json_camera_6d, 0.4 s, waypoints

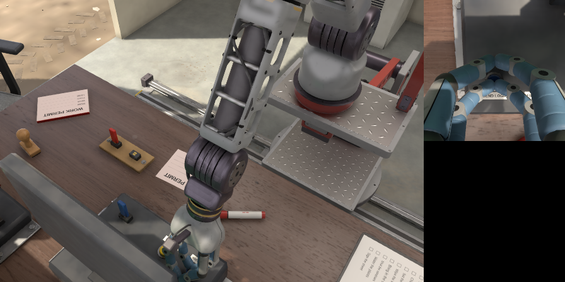R -47 244 726, -22 84 50, -81 -44 38, 0, tips 18 -5 146, 18 7 146, -18 6 147, -18 -6 147. Camera 802, 0 -66 -75
{"arm": {"position": [-0.047, 0.244, 0.726], "rotation": [-0.542, 0.322, -0.777, -0.812, -0.439, 0.384], "gripper": 0.000, "thumb": [0.018, -0.005, 0.146], "index": [0.018, 0.007, 0.146], "middle": [-0.018, 0.006, 0.147], "ring": [-0.018, -0.006, 0.147]}}

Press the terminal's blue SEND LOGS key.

{"arm": {"position": [-0.047, 0.251, 0.734], "rotation": [-0.542, 0.322, -0.777, -0.812, -0.439, 0.384], "gripper": 0.000, "thumb": [0.018, -0.002, 0.145], "index": [0.018, 0.003, 0.144], "middle": [-0.018, 0.001, 0.144], "ring": [-0.018, -0.002, 0.145]}}
